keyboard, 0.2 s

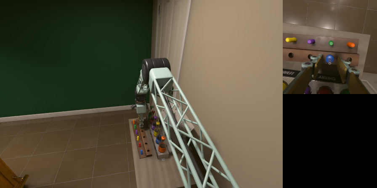R -6 900 944, 0 100 0, -16 0 99, 50. Base. Camera 967, 0 52 85, 100 0 0

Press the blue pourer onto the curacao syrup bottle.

> f8 x40
